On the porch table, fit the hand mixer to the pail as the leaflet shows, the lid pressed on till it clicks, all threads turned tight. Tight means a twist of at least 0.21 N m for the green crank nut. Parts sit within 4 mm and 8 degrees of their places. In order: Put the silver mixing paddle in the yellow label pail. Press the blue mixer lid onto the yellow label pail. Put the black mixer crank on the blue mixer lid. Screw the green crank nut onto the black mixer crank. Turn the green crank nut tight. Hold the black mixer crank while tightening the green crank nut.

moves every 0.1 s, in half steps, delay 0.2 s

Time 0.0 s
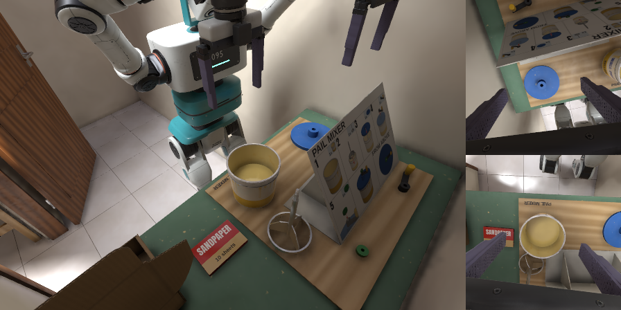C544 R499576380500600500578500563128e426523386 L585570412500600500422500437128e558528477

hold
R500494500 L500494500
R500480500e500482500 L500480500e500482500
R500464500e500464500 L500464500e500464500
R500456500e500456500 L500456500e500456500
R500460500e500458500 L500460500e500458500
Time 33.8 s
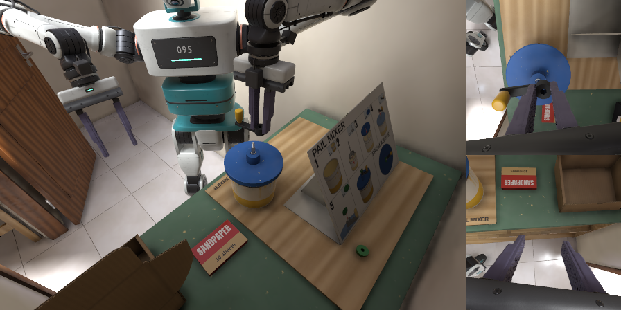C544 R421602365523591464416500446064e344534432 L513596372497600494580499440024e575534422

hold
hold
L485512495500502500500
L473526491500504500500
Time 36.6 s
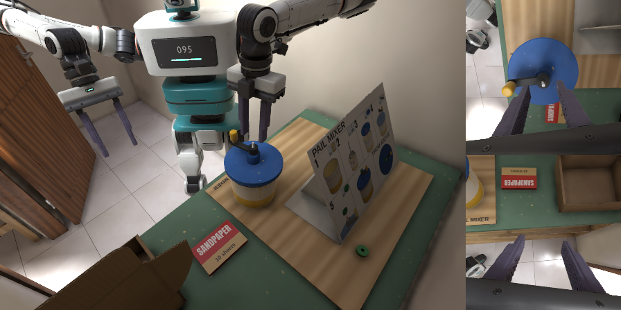C544 R421602365523591464416500446064e344534432 L509600371496600495579500439046e573535418

hold
hold
hold
hold
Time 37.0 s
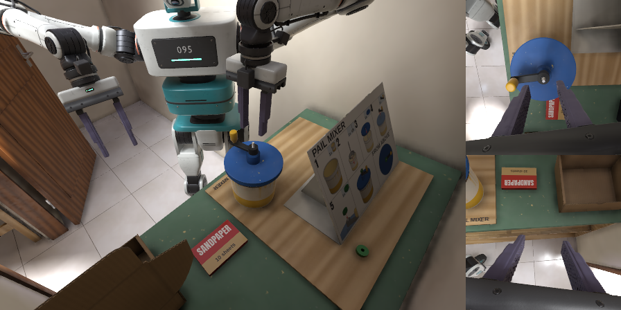C544 R421602365523591464416500446064e344534432 L509596371496600495579500438046e572533419

B500500499
B500500490
B500500473
R497500501 B500500456
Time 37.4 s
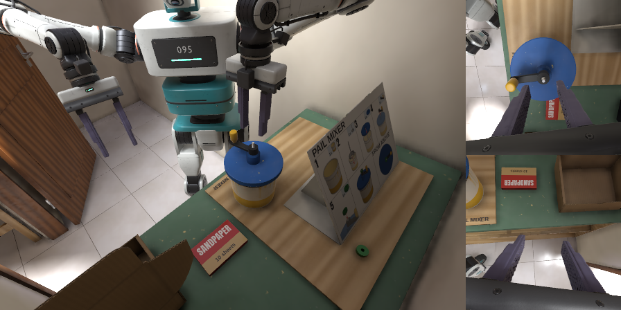C544 R420602365523591464416500446064e344534432 L509596371496600495579500438046e572533419

R496500501 B500500444
L496500499 B500500440
L498500499 B500500444
B500500454
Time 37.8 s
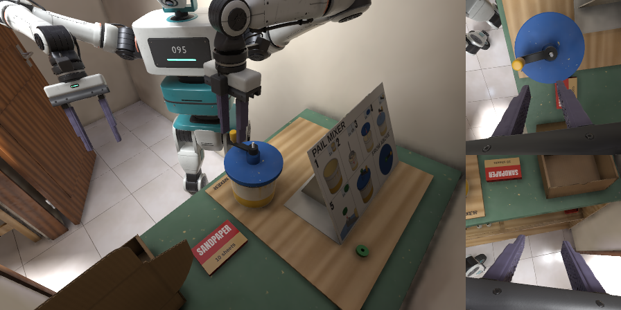C544 R404602372517591461409500459064e339534446 L493596365495600496569500428046e564533406

B500500470
L502500501 B500500488
R503500499 L504500499
hold
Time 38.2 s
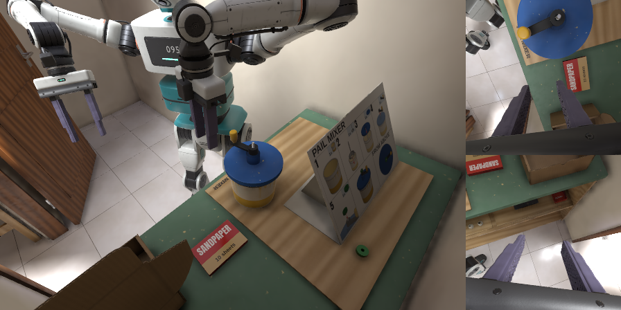C544 R392602380513590459405500470064e336534464 L479596362495600496560500420046e552533393

hold
R500500500
hold
hold
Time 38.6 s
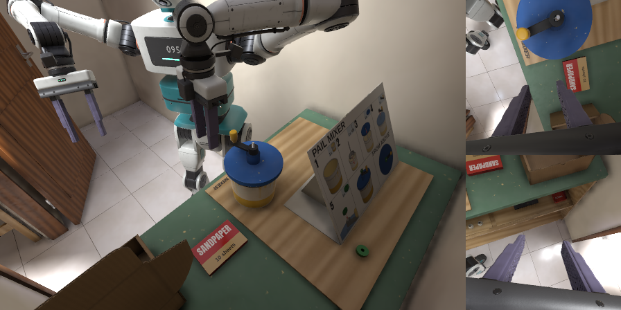C544 R392602379513591460405500470064e336534464 L480596362495600496560500420046e553533393

L521512486500494500506
L545524472502486501500
L567534461502478501500
L581538452503474499500
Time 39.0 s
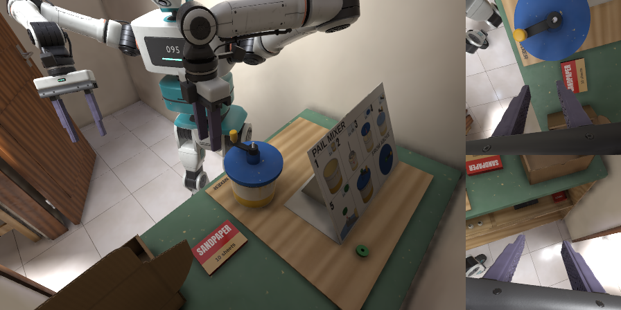C544 R392602379513591460405500470064e336534464 L483598361495600496563500422046e554534393

L584540449503474499500
L584542449501472498500e537530516
L586542450501472498500e532528517
L584540449500472500500e530538512
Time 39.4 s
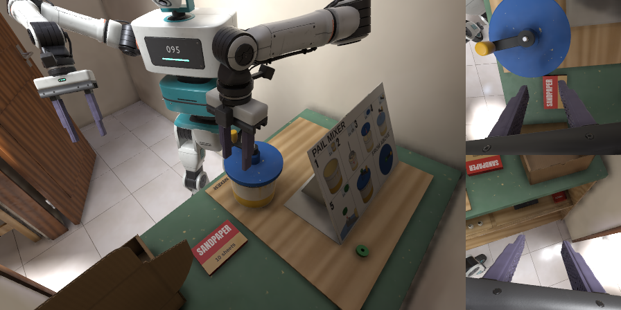C544 R392602379513591460405500470064e336534464 L500606351496600498576502435052e563542395

L586542450501470498500e527542509
L587542452501470498500
L586542454501470498500
L586542454501470498500
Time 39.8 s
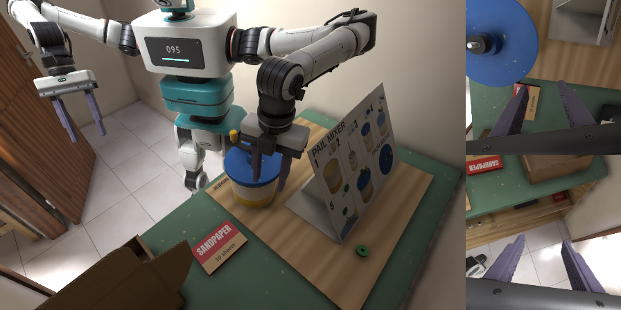C544 R392602379513591460405500470064e336534464 L519615340497600498589502454052e570550398

L588542455501468498500e510532501
L589544457501468498500e505526497
L589546459501468498500
L588544461501468498500
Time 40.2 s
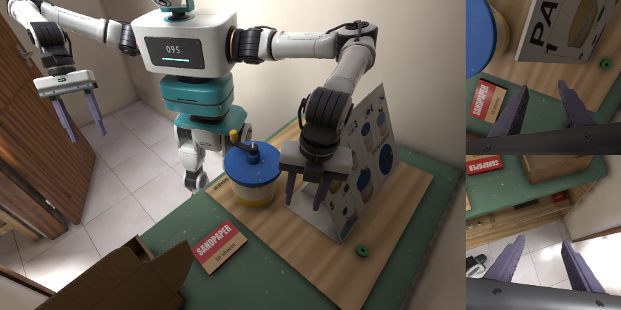C544 R392602379513591459405500470064e336534464 L538625331498600499597502476052e573557399

L589546466501468498500
L589546466501468498500
L590548468501466498500
L587546471499468497500
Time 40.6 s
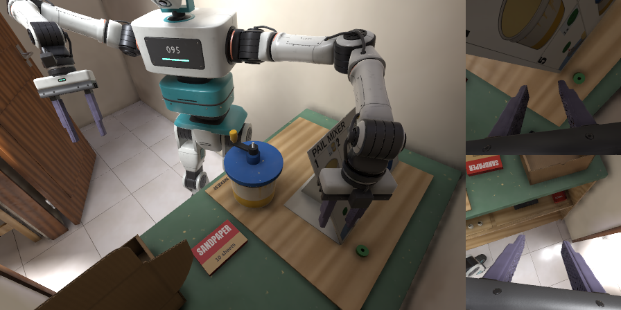C544 R392602379513591459405500470064e336534464 L558635323498600500600502500052e572560397

L572538479499474497500
L551528485499480497500
L526516492
L506504496499498497500
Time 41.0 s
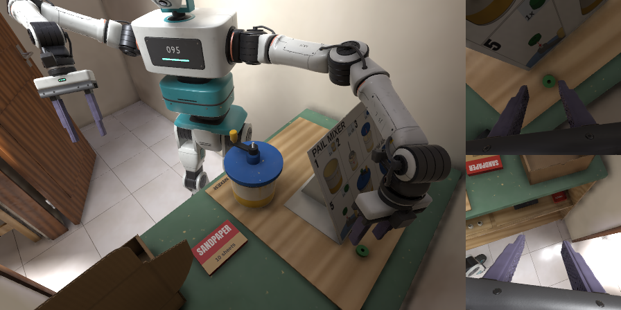C544 R392602379513591459405500470064e336534464 L574643319499600501598501520052e568565392

L499498497
hold
L501504498
L500522500
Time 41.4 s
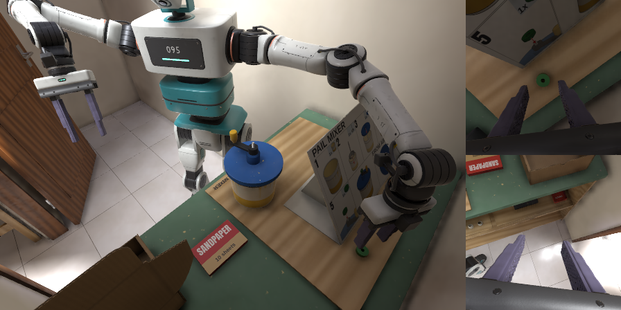C544 R392602379513591460405500470064e336534464 L577645318500600500597500525052e566566391

L498542499
L497554501
L498554499
L500548500
